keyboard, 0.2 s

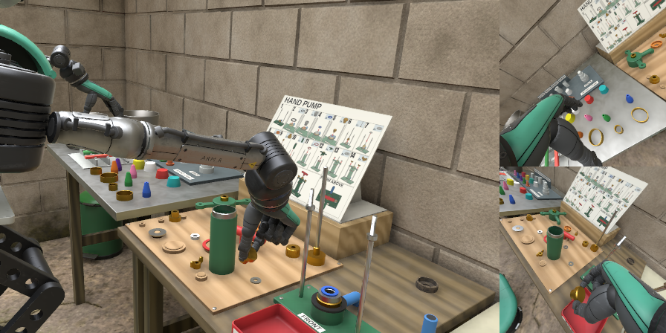R 22 341 669, -28 96 6, 49 9 87, 15, tips 15 26 124, 15 68 125, 6 44 63, -10 41 57, -22 41 51. L -440 259 1294, 0 100 0, -81 0 -59, 96, tips 15 12 123, 21 -106 124, 4 -106 125, -12 -107 122, -28 -104 102. Camera 501, 2 27 96, 100 -6 0

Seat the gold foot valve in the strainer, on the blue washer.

R> d28 r10 s13 k4 e3 l6 x15
